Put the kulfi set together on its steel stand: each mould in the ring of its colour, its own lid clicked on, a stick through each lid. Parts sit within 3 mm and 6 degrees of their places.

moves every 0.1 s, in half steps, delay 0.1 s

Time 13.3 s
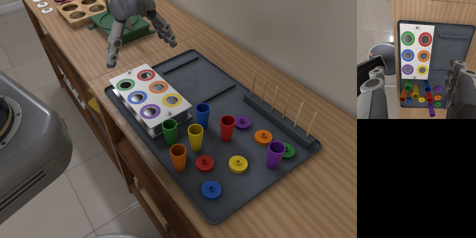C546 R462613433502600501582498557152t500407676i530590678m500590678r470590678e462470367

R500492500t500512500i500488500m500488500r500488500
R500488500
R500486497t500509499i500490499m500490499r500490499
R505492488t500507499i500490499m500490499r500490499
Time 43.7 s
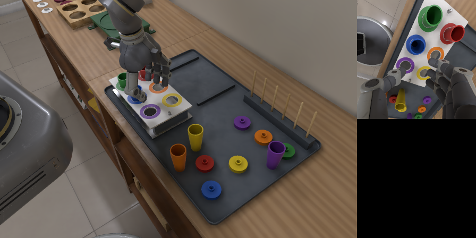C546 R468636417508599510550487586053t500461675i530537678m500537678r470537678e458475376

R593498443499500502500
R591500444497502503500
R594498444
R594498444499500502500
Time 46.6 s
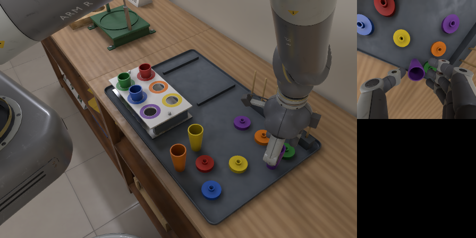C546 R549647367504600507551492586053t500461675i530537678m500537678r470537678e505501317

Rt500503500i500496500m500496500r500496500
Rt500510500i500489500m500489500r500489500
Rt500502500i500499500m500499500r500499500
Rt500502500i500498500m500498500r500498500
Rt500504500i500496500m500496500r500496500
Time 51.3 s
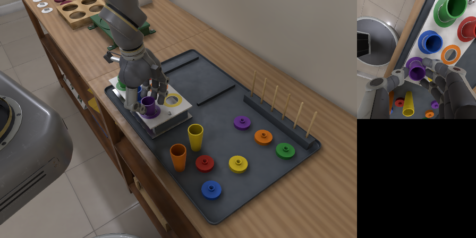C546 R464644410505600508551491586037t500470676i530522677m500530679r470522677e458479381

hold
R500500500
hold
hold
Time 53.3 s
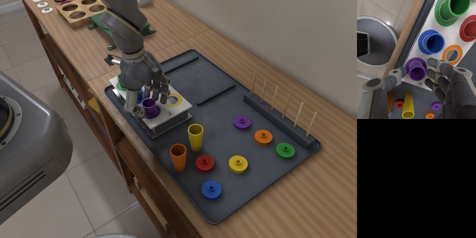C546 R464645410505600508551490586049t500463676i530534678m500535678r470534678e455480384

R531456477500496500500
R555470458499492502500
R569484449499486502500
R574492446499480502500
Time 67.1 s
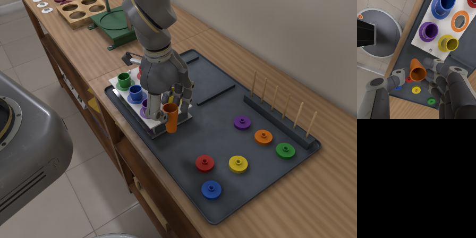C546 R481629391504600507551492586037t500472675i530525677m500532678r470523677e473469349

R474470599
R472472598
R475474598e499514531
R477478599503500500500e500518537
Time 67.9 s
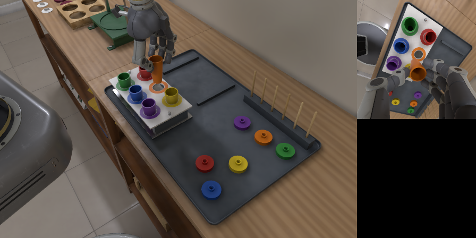C546 R470624434505600508551491586037t500472675i530525677m500532679r470523677e472476365

R498544514e502530534
R500524500e500514516
Re499502504
hold
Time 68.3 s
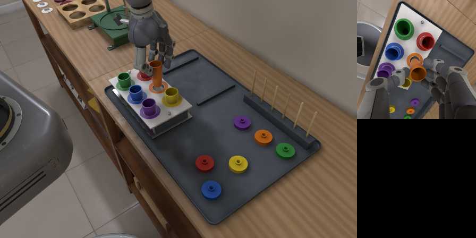C546 R469631438505600508550490586037t500472675i530525677m500532679r470523677e473483373

hold
hold
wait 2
R501512498504502495500
R500526497507502492500
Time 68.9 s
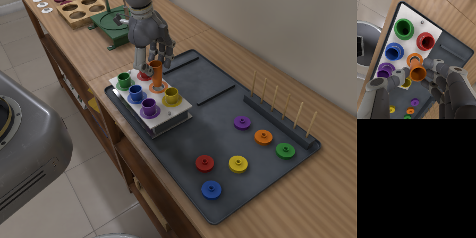C546 R469631438505599509550490586037t500472675i530525677m500532679r470523677e472483373

R496544499
R497560500
R501554498t500507499m500488497
R501536498
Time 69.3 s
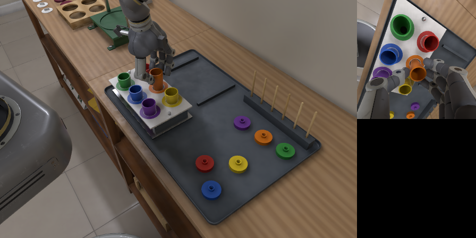C546 R469641437508599511551486585037t500472675i530525677m500532679r470523677e469487381

R498516499
hold
hold
hold
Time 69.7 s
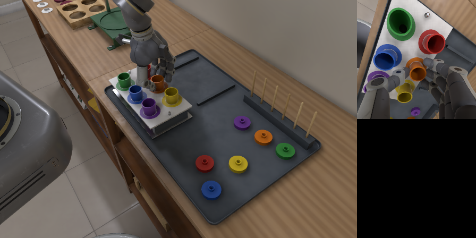C546 R469645437509599512551486585037t500472676i530525677m500532678r470523677e468489384

Rt500505499m500492498
Rt500502500m500497500
Rt500499500i500501500m500501500r500501500
Rt500498500i500502500m500502500r500503500
Rt500496500i500504500m500503500r500504500
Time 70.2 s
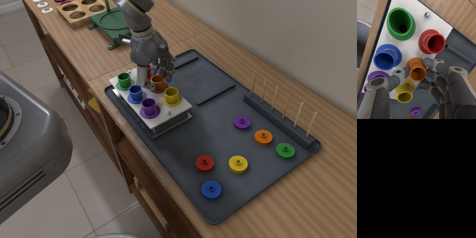C546 R469645437509599512551486585039t500471676i530525677m500533679r470523677e468489384

Rt500495500i500505500m500504500r500505500
Rt500493500i500507501m500505500r500509501
Ri500506501m500502499r500508501
Ri500505501m500498499
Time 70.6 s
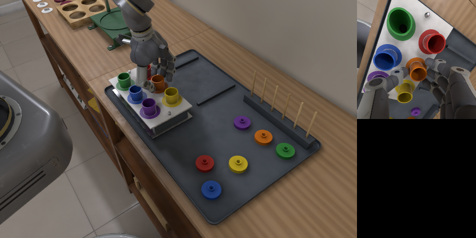C546 R469646437509599512551486585047t500466676i530530677m500537679r470528677e468489384

hold
Rr500502500
hold
hold
R500476500t500496500i500505500m500504500r500505500
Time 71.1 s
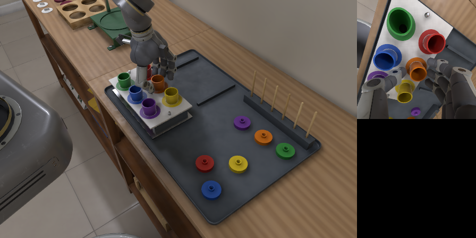C546 R469646437509599512551486585049t500463676i530534678m500535678r470535678e468489384

R502454494e510472464
R519452466t500496500
R534466437499498502500
R542484419497500503500
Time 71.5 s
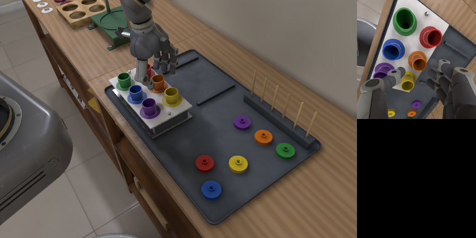C546 R471638434509599512551485585056t500460676i530538678m500539678r470539678e469484377

R545500412495500503500
R545510412493500505500
R547512413493500505500
R548514412493500505500
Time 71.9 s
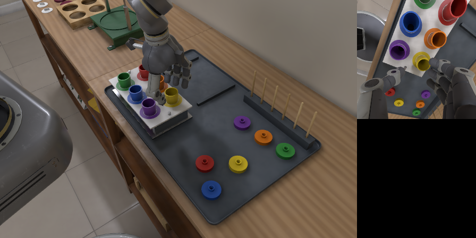C546 R481637413506599508551490586057t500459676i530539678m500539678r470539678e475479366

R545514412495500503500e543504445
R545514412495500503500e540506442
R545514412493500505500
R545516412493502505500
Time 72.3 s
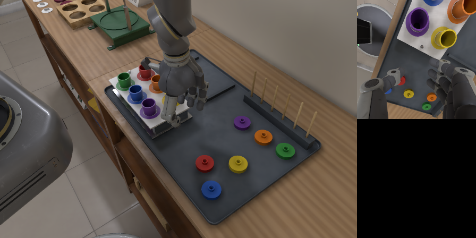C546 R491640393503600504550495586057t500459676i530539678m500539678r470539678e484480353

R544522414495502503500
R543532418496500502500
R539540425496500502500
R527544452
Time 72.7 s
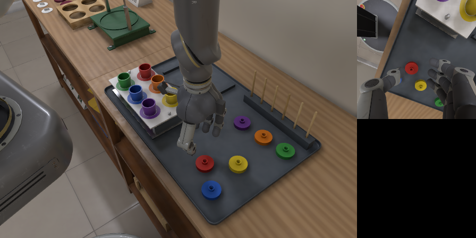C546 R501646374500600501551499586057t500459676i530539678m500539678r470539678e491483342

R514542478
R502524494
hold
R500498500
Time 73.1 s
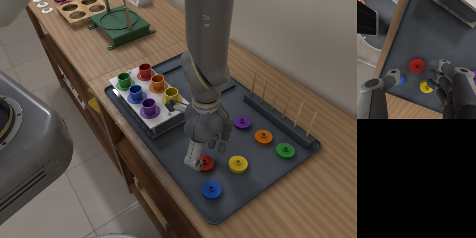C546 R503653369500600500551500586057t500459676i530539678m500539678r470539678e495489343

hold
hold
hold
R500500500
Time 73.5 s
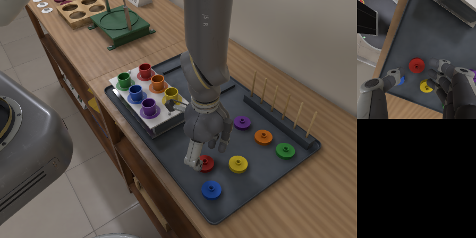C546 R503653369500600500551500586057t500459676i530539678m500539678r470539678e495489343

hold
hold
R500522500
R499542502e511534536
R499542502
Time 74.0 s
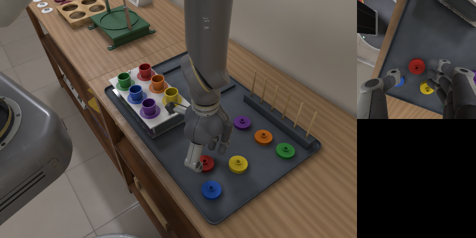C546 R503655369500600500551500586057t500459676i530539678m500539678r470539678e495491345

R500530500
R500514500
hold
hold
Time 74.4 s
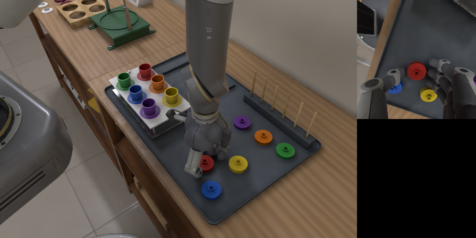C546 R503662369500600500551500586057t500459676i530539678m500539678r470539678e497496351

Rt500504500i500496500m500496500r500496500
Rt500505500r500495500
Ri500496500m500495500
R500502500t500505500i500496500m500496500r500495500
Rt500505500i500496500m500496500r500495500
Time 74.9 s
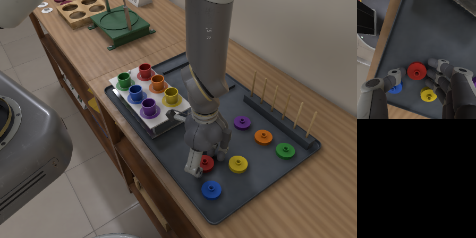C546 R503662369500600500551500586052t500461676i530536678m500536678r470535678e497496351

Rt500505499i500496500m500496500
Rt500503499i500499500m500499500r500499500
Rt500505499m500499500
Rm500499500
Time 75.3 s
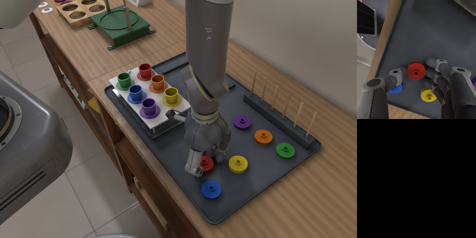C546 R503662369500600500551500586046t500464676i530532678m500533678r470531678e497496351

R502494501i500499500m500498500r500499500
R500482503
R496452507m500496499
R492424515
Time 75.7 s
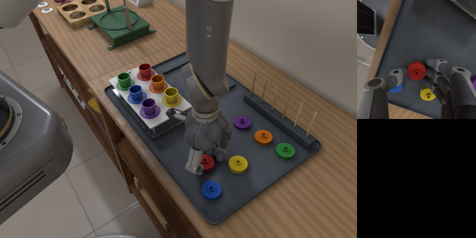C546 R503660370500600500551500586045t500465676i530532678m500534678r470531678e496494350

R479416533
R468422555
R458442575
R453462587e478486528
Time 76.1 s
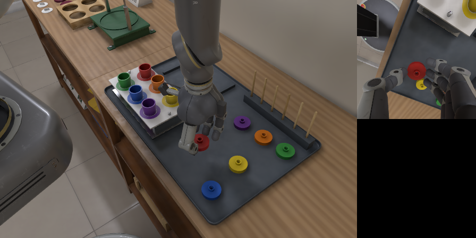C546 R499643377501600500551500586045t500465676i530531678m500533678r470530678e490482342

R451480592e483500544
R449490594e482506554
R448494595503500500500e482510556
R449494594
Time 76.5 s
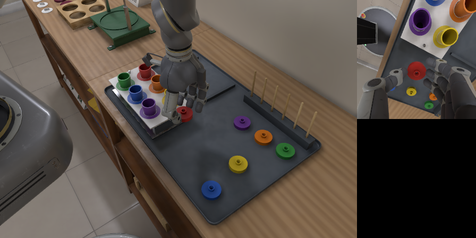C546 R489637397500600500551500586045t500465676i530531678m500533678r470530678e485481351

R451494592
R451494592
R449494594
R448494593503498500500e479522551
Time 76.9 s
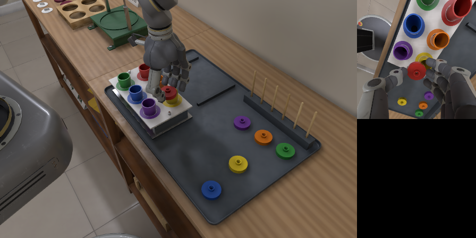C546 R478636418501600500551499586045t500465676i530531678m500533678r470530678e481484364

R448494593e479524551
R451494592e475526553
R451496592501500498500e474530554
R452500588
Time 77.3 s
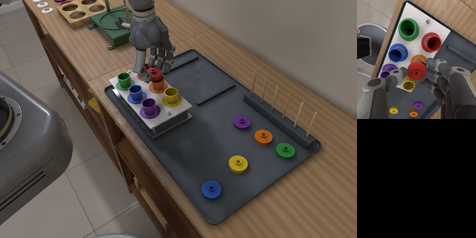C546 R467635439501600501551499586045t500465676i530531678m500533678r470530678e476489376

R465508567
R479516542
R491512519
R499504504
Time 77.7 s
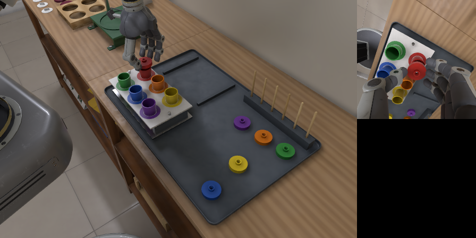C546 R459636453501600501551499586045t500465676i530531678m500533678r470530678e471496386

hold
hold
hold
hold
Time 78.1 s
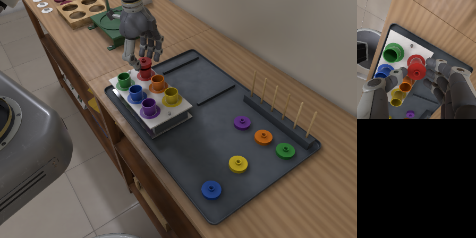C546 R458637455501600502551498586045t500465676i530531678m500533678r470530678e471496387

hold
R500512500
R500522500
R500524500
R500518500
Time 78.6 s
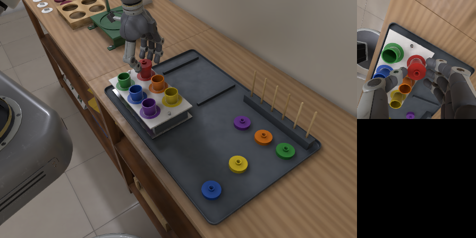C546 R459640455501600502551498586045t500465676i530531678m500533678r470530678e471498388

R500508500
Rm500496500
hold
hold
Rt500501500m500498500
